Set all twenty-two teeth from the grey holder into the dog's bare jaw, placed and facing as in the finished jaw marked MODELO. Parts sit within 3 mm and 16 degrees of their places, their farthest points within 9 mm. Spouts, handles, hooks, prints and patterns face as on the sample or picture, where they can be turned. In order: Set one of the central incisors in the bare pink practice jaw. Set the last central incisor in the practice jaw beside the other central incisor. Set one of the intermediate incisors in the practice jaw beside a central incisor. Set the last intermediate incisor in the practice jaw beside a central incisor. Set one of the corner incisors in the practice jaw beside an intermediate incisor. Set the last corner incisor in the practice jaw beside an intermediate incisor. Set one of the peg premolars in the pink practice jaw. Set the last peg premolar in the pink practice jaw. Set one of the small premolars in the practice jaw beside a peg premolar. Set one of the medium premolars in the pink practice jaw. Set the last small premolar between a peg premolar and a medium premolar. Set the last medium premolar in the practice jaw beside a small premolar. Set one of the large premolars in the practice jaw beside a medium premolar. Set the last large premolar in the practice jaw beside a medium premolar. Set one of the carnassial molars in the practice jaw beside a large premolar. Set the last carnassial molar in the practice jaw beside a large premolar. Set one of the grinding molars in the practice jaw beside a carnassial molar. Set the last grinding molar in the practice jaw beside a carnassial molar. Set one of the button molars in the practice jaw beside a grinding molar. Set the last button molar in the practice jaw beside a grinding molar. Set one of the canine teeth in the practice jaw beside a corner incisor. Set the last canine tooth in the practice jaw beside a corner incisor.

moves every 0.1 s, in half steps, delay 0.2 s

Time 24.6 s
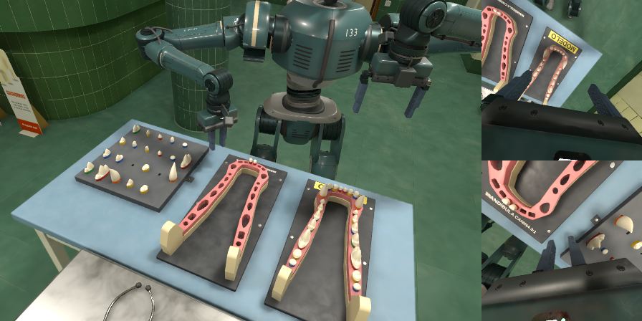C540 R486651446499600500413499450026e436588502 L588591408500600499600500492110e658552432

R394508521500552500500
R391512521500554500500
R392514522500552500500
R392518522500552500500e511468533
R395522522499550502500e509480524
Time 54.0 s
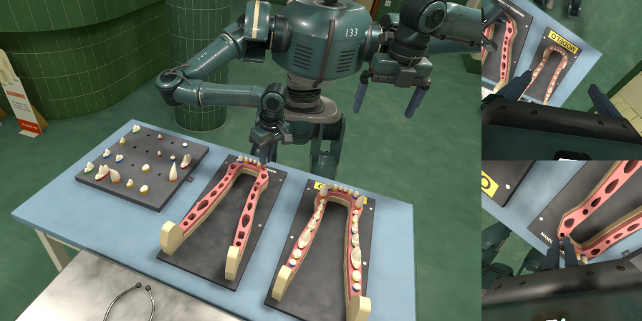C540 R529654433498600500422498438010e459609458 L588591408500600499600500492110e658552432

hold
R497510500
R497520500
R498530499
R500532500498500499500
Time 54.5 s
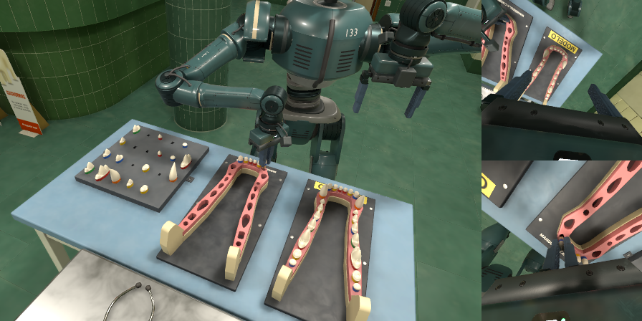C540 R528657433497600500422498438010e459610459 L588591408500600499600500492110e658552432

R499524502
hold
hold
hold
R499510502
R499512502
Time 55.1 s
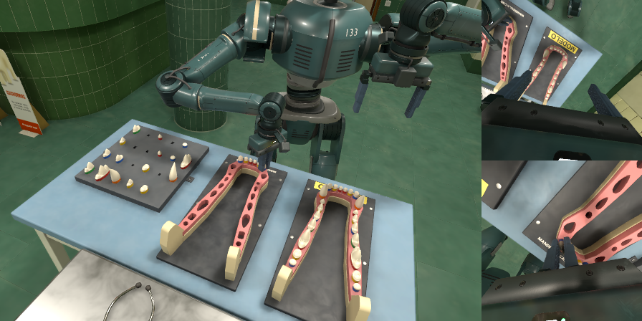C540 R528660433498600499422498438010e459612460 L588591408500600499600500492110e658552432

hold
hold
R499508502
R499502502502500501517
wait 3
R500496500
R500484500
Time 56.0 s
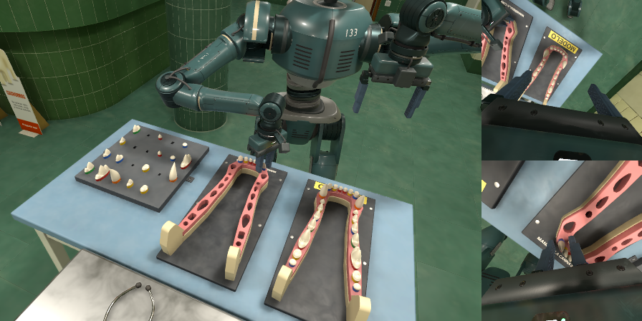C540 R528661433498600500422498438027e459612460 L588591408500600499600500492110e658552432

R497472500
R486462504500506500500
R466462508500512500500
R434470514500524500500
R406480522500534500500
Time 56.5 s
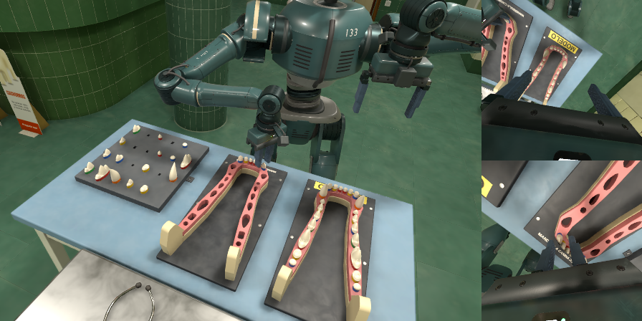C540 R525653434498600500419498441027e456608462 L588591408500600499600500492110e658552432

R394490524500538500500
R392496525500538500500
R391502524500538500500
R391506524500538500500
R391508524500538500500
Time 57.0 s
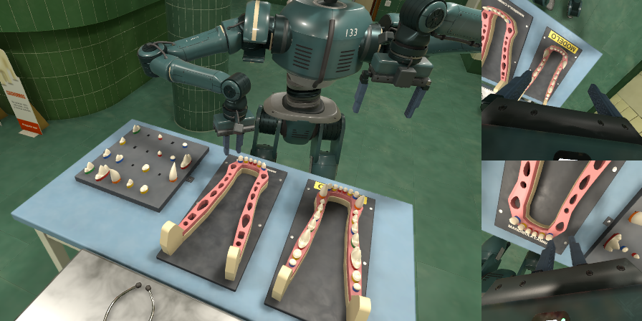C540 R497651440498600500404498471027e440596488 L588591408500600499600500492110e658552432

R392508525500538500500
R391512524502540501500
R391514524502540501500
R394518524500538500500
R394522524500538500500
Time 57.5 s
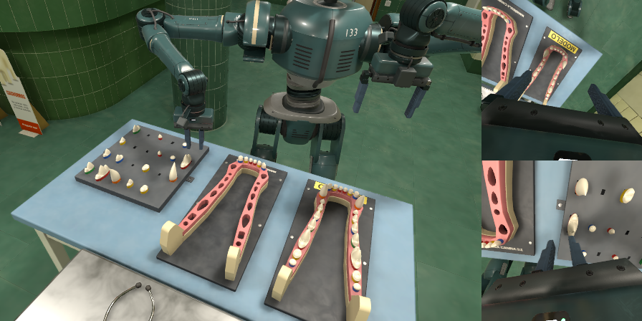C540 R469654447499600501400499507027e436580512 L588591408500600499600500492110e658552432

R401528522500534500500
R415530518499530502500e504490525
R446528513500520503500e502500507
R472524507502510501500e500502497
R492516503e498502499
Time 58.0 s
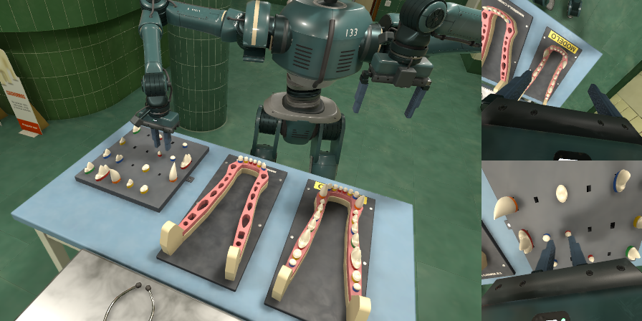C540 R446661452499600501407499535027e438574520 L588591408500600499600500492110e658552432

hold
R501500498499500502500
hold
hold
R500514500
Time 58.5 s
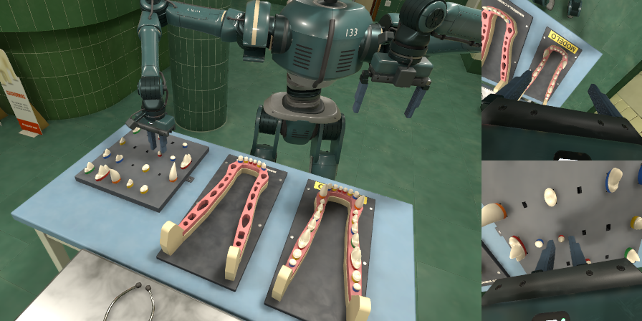C540 R445663453499600501407499537027e438574519 L588591408500600499600500492110e658552432

R500526500
R500528500
R500520500
R500510500
hold
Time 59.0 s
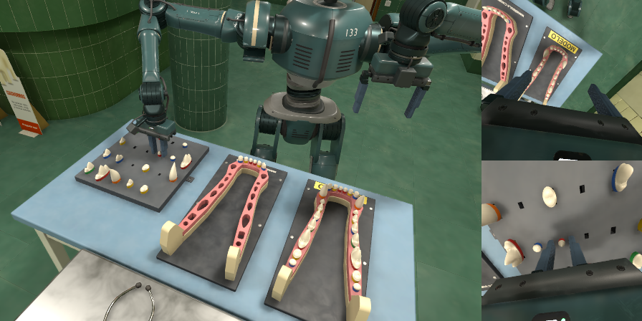C540 R445668453499600501407499537027e437576517 L588591408500600499600500492110e658552432

hold
R500500500500500500473
hold
hold
hold
hold
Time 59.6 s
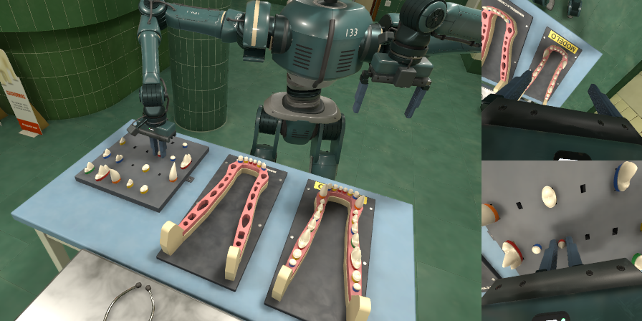C540 R445668453499600501407499537013e437576517 L588591408500600499600500492110e658552432

hold
R500498500
R500486500
R504468498
R519446490
R540432482
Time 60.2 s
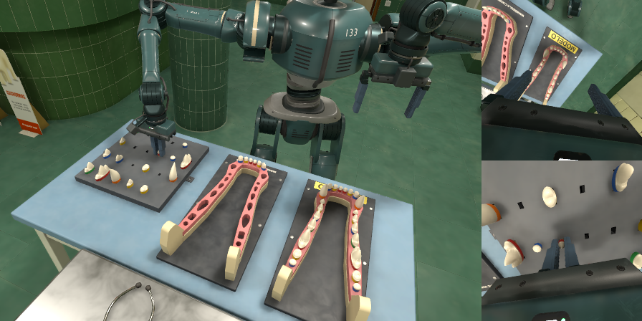C540 R445666453499600501407499537012e437576518 L588591408500600499600500492110e658552432

R565436472
R585450461
R595466456
R599478454
R602488454
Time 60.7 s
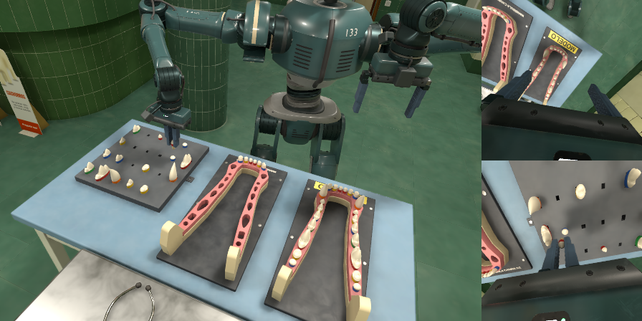C540 R463650444498600501407498537012e436580512 L588591408500600499600500492110e658552432

R603494452
R603500452
R600508452500500497500e528554399
R594518457
R583524464
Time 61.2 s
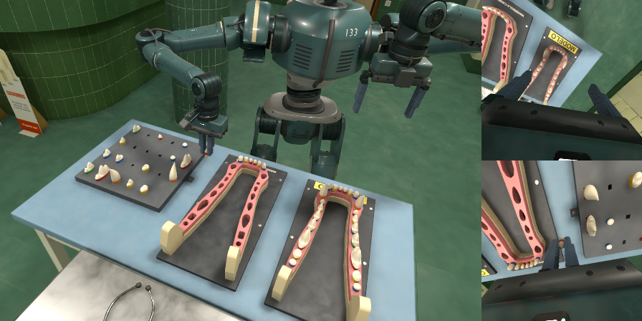C540 R490649431498600501407498537012e440596487 L588591408500600499600500492110e658552432

R557526475
R526524488
R508516497
hold
hold
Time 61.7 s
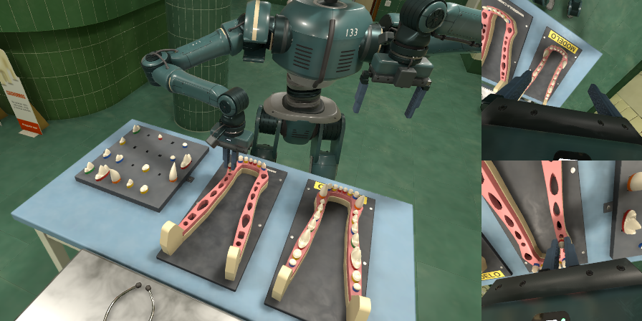C540 R502655426499600500407499537012e446603475 L588591408500600499600500492110e658552432

hold
R499508502
R499518502
R500528500
R500532500
R500522500
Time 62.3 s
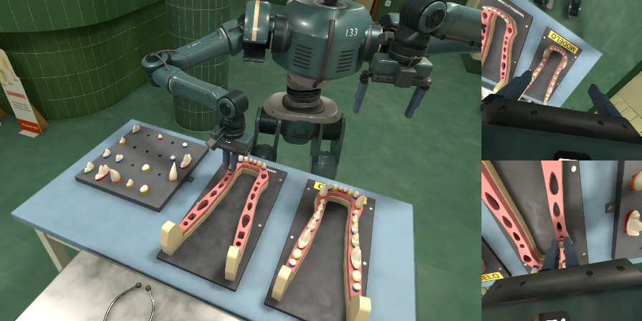C540 R502657426499600500407499537012e446604475 L588591408500600499600500492110e658552432

R500510500
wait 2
R500508500
R500510500
R500512500500500500500
R500510500
R500506500
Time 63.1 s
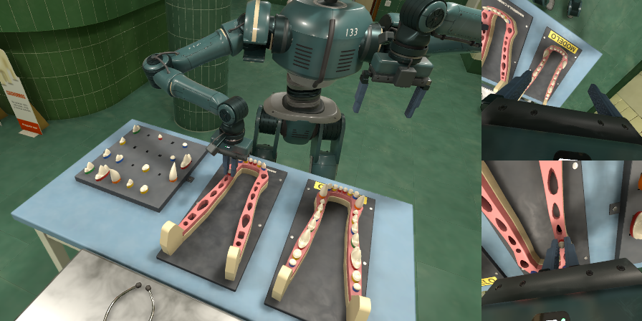C540 R502660426498600500407499537012e446605476 L588591409500600499600500492110e658552432

R500500500500500500515
hold
hold
hold
R500496500
R500486500
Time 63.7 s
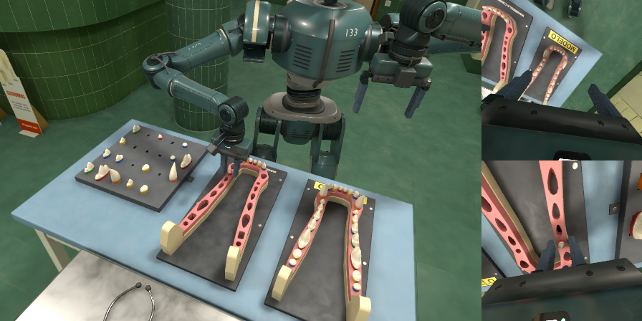C540 R502660426498600500407498537027e446605476 L588591408500600499600500492110e658552432

R499476502
R489470509
R474468520
R451474537
R435484552
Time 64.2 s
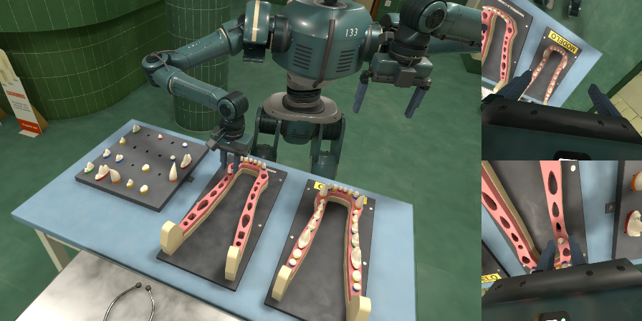C540 R501655427498600500407498537027e444602478 L588591408500600499600500492110e658552432

R425494562
R418498563
R418500566
R418502566
R418506566
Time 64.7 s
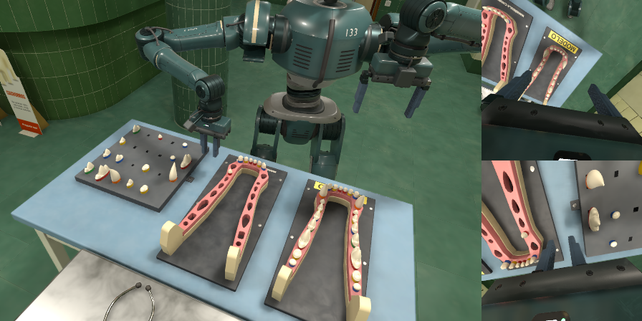C540 R484652440499600500407499537027e437591498 L588591408500600499600500492110e658552432

R416508565e514430590
R418510563
R419510562
R419514565
R420518563
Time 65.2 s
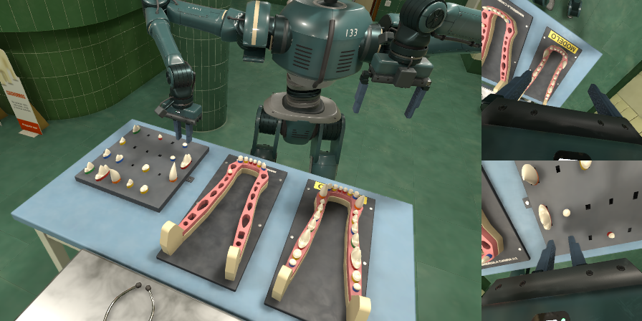C540 R462654458499600501407499537027e439571523 L588591408500600499600500492110e658552432

R426524557
R439526548
R461526532
R481522515
R493512505
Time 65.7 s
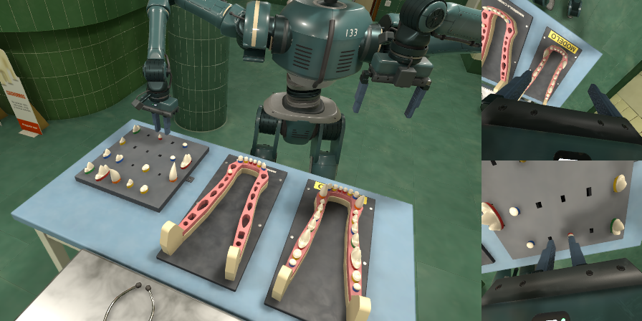C540 R442660474500600501407500537027e445560534 L588591408500600499600500492110e658552432

hold
hold
R501500498
R501504498
R501516498
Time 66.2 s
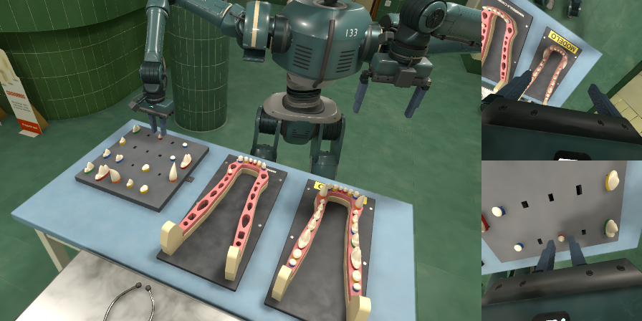C540 R441663476500600501407500537027e445560534 L588591408500600499600500492110e658552432

R501526498
R500526500
R500520500
R500512500
hold
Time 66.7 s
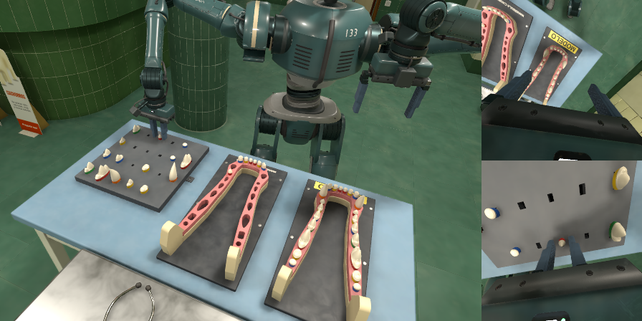C540 R441667475500600501407500537027e443562532 L588591408500600499600500492110e658552432

hold
R500500500500500500473
hold
hold
hold
hold
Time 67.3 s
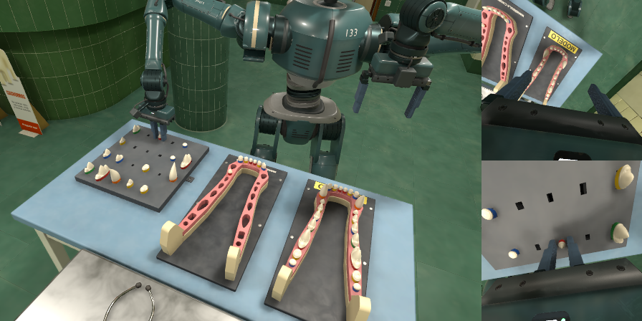C540 R441669475500600501407500537013e443563531 L588591408500600499600500492110e658552432

hold
R500498500
R500486500
R501474498
R505462497e510492519
R516456490
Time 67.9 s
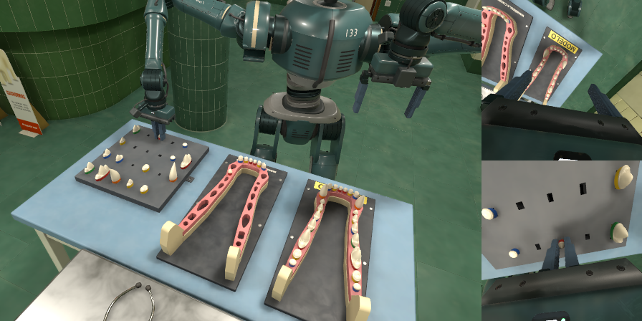C540 R441667475500600501407500537012e444562532 L588591408500600499600500492110e658552432

R539460473
R562468456
R576476447
R583480442
R587484441
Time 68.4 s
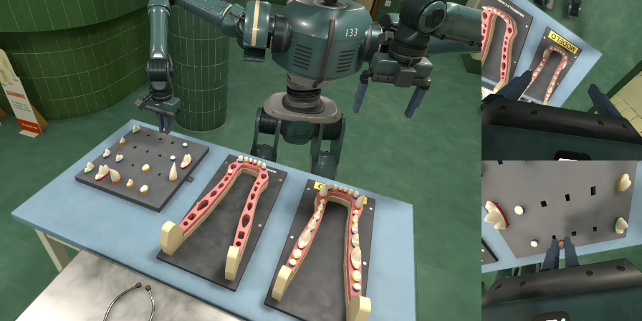C540 R451656468499600501407499537012e443563531 L588591408500600499600500492110e658552432

R587486441
R588488439
R587490438
R585492439
R587492441
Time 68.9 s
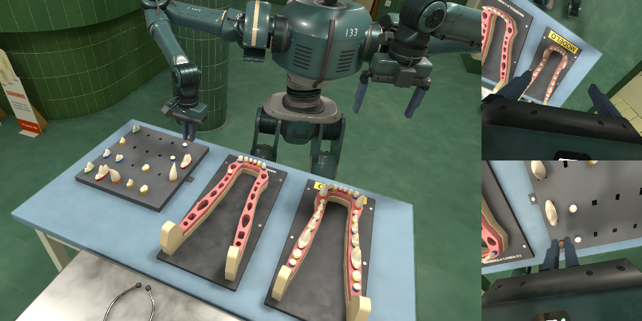C540 R471652454499600501407499537012e437576517 L588591408500600499600500492110e658552432

R587494441e518576388
R588496439e529566385
R587496438
R590498438
R588502439
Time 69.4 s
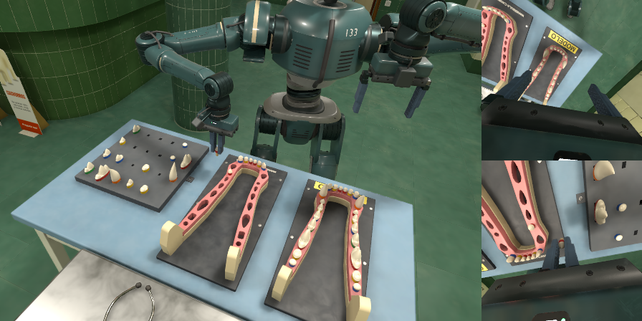C540 R496650436498600500407498537012e442599482 L588591408500600499600500492110e658552432

R587506441
R580510445
R568516453
R546520469
R523520486
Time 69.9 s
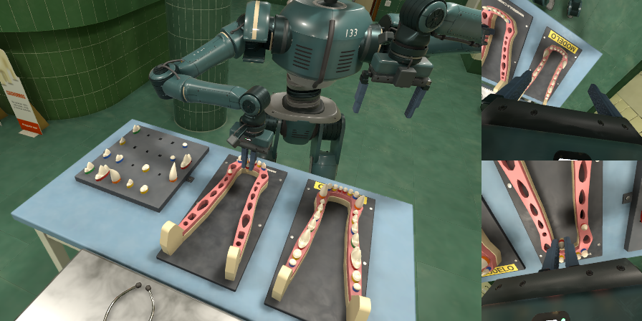C540 R517651421498600500407498537012e455608462 L588591408500600499600500492110e658552432

R507512495
R501504498
hold
hold
R500508500
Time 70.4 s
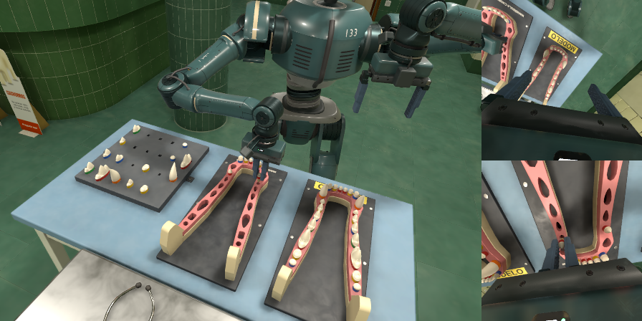C540 R524655417498600500407498537012e461611457 L588591408500600499600500492110e658552432

R499518502
R499530502
R500534500
R500522500
R500510500
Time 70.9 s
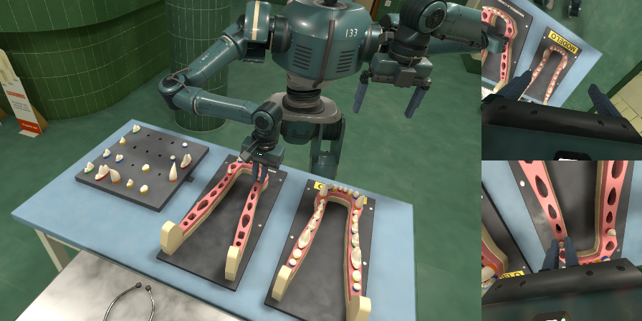C540 R523660417498600500407498537012e461613458 L588591408500600499600500492110e658552432

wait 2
R500508500
R500510500
R500512500
R500510500
R500506500
R500502500503500500515
hold
R500500500500500500500
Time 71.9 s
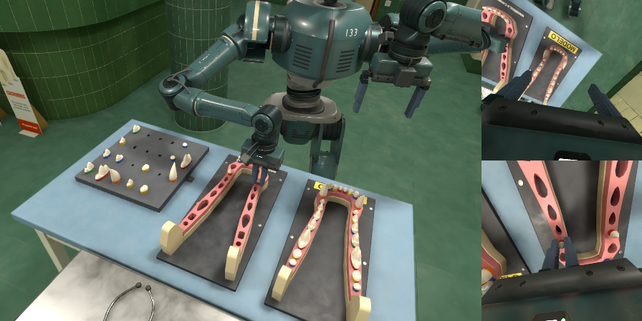C540 R523660417498600500407498537012e461613458 L588591408500600499600500492110e658552432

hold
R500496500
R500486500
R496474502
R482466508
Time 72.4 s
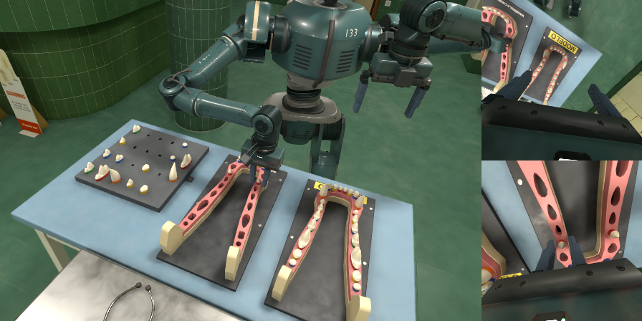C540 R524660417498600500407498537027e461613458 L588591408500600499600500492110e658552432

R464468516
R435476528
R412484537
R401492543
R399496545
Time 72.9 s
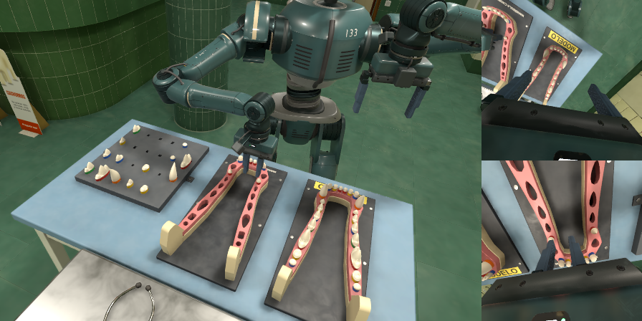C540 R513653421498600500407498537027e451607467 L588591408500600499600500492110e658552432

R399500545
R398500543
R398502543
R397504545
R397504545
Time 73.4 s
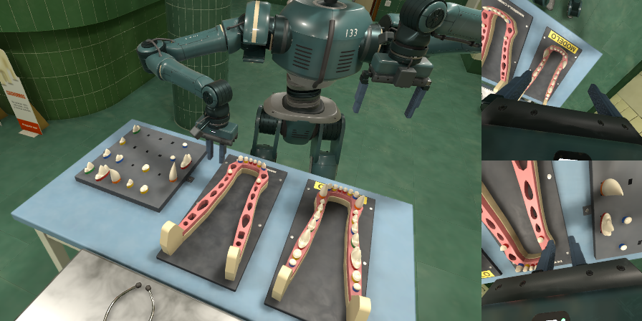C540 R486652433499600501407498537027e438594494 L588591408500600499600500492110e658552432

R398504543
R397506545
R398506543
R399508545
R398508543e511464545
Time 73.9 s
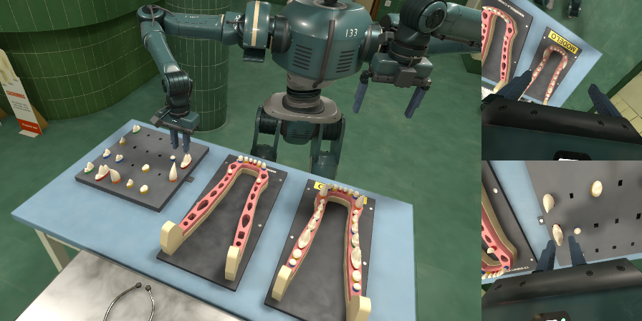C540 R459654446499600501407499537027e437576516 L588591408500600499600500492110e658552432

R399510542e511472539
R399512542e509480529
R399514545
R398514543
R408518541
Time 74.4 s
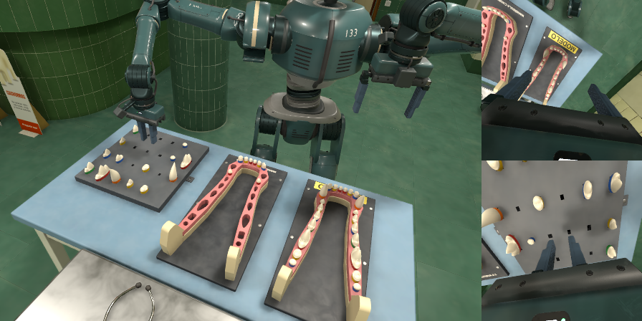C540 R435656456500600502407500537027e439570524 L588591408500600499600500492110e658552432

R417520536
R445520523
R471518512
R488512505
hold
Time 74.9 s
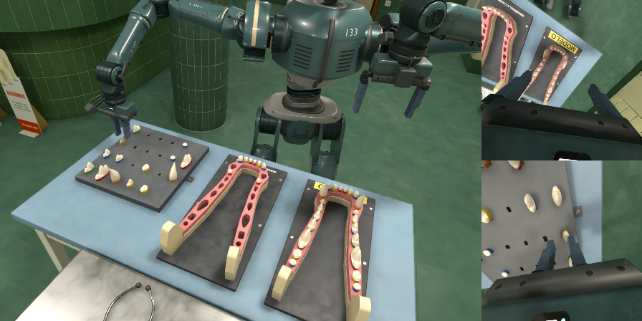C540 R412661466501600501407500537027e439569525 L588591408500600499600500492110e658552432

hold
hold
R503514500
R503528500
R500532500
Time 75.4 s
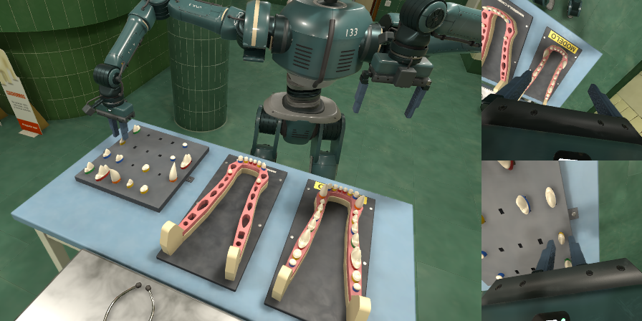C540 R411663467501600502407500537027e439570524 L588591408500600499600500492110e658552432

R500522500
R500512500
hold
hold
R500500500500500500473
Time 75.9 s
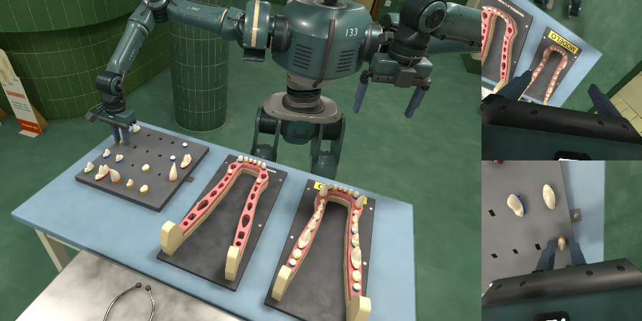C540 R411668467501600502407500537027e439571522 L588591408500600499600500492110e658552432

hold
hold
hold
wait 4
R500498500
R500484500
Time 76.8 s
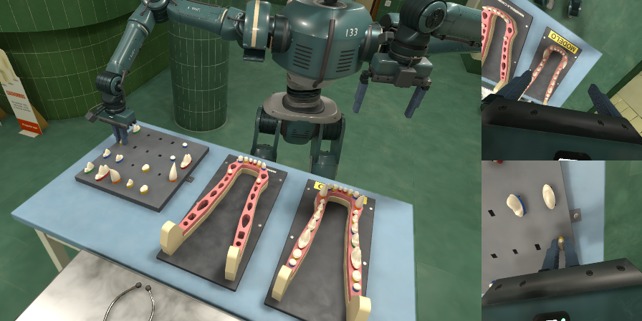C540 R411668467501600502407500537012e439571522 L588591408500600499600500492110e658552432

R503470500
R512460495
R525456487
R552460471500502500500e504496511
R578470460
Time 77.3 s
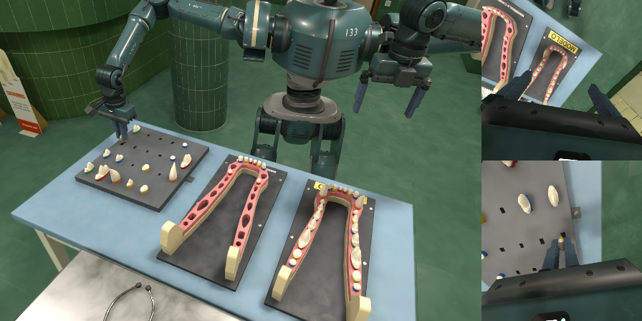C540 R414661465500600501407500537011e440568525 L588591408500600499600500492110e658552432

R593480452500502500500
R600486450 L500500500
R603488447501502498500
R603488447
R603490447498502499500
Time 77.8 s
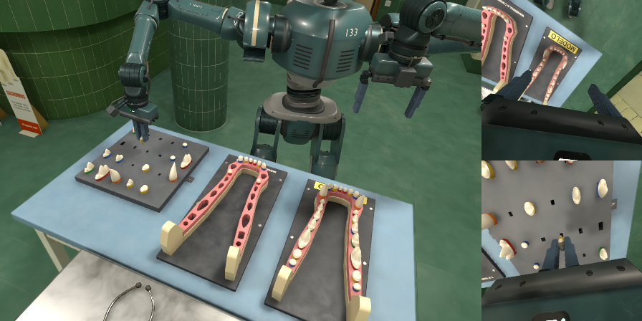C540 R437655453499600502408499538011e439571522 L588591408500600499600500492110e658552432

R602492448498504499500
R602494448
R603496447500502500500
R602496448500502500500
R603498447
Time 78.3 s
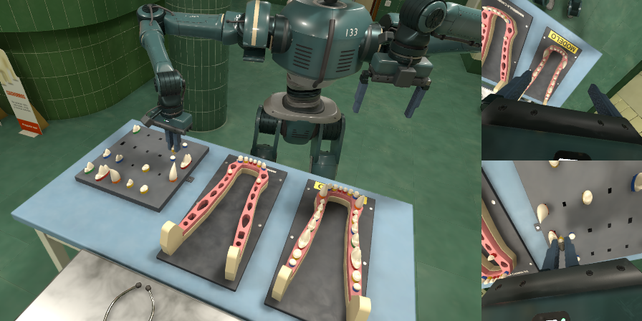C540 R462652440499600501408498540011e436581511 L588591408500600499600500492110e658552432

R603500447500502500500e522560399
R603502447500504500500
R596504451
R585510458
R559514469
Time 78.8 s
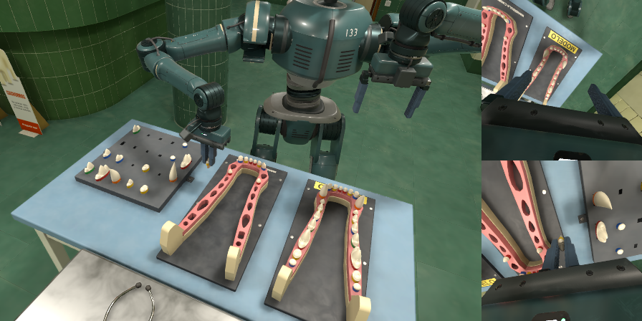C540 R491652425498600501410498543011e443600481 L588591408500600499600500492110e658552432

R533516484498502499500
R512510495
hold
hold
R498508499500502500500
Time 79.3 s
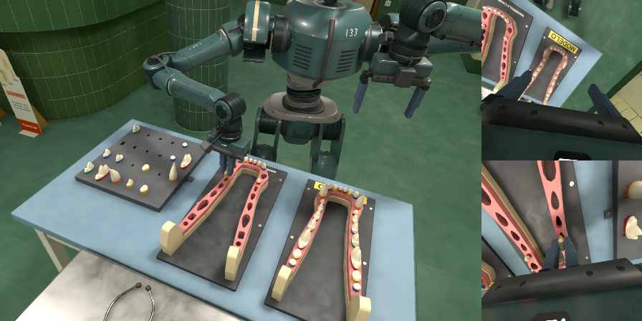C540 R500655420498600500410498543011e447605473 L588591408500600499600500492110e658552432

R498518499
R498530499500502500500
R500532500
R500522500
R500510500
hold
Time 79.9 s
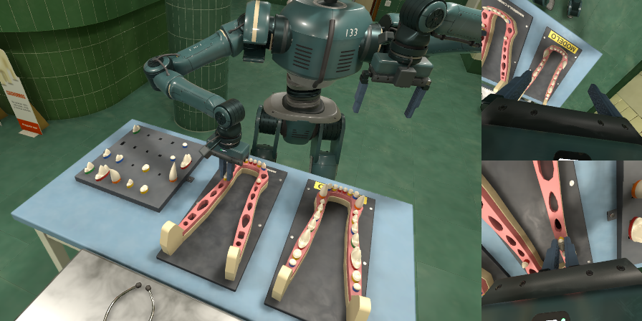C540 R500660420498600500411498545012e448607474 L588591408500600499600500492110e658552432

hold
R500510500
R500512500
R500514500
R500512500
R500508500
R500502500501500498518
hold
R500500500500500500500
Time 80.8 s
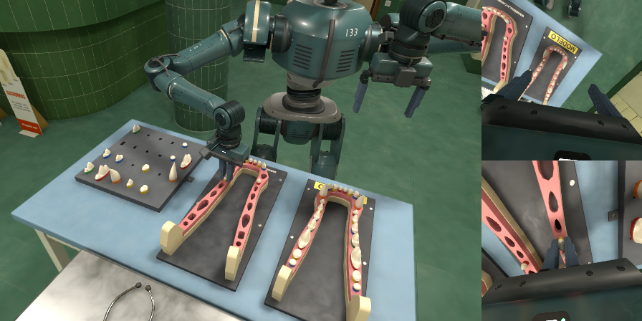C540 R500660420498600500411498545011e448607474 L588591409500600499600500492110e658552432

hold
R500496500
R500486500
R497472500
R482462505
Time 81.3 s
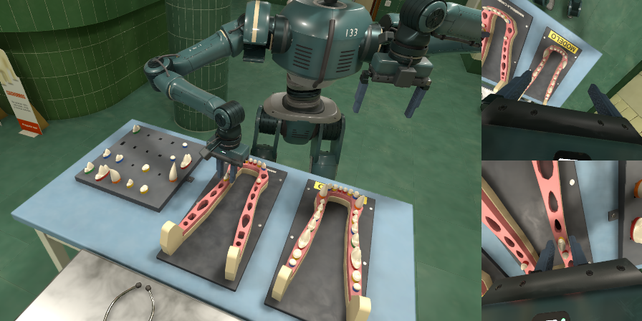C540 R500660420498600501411498545029e448606474 L588591408500600499600500492110e658552432

R461458511
R433468518500498500500
R407480524500496500500
R391488530
R390494531500498500500
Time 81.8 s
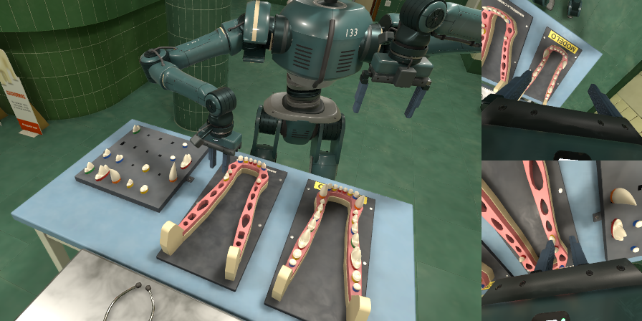C540 R492651422498600500410498544029e444601479 L588591408500600499600500492110e658552432

R391500530500496500500
R389504530502496501500
R389506530502496501500
R391506530
R391510530500498500500
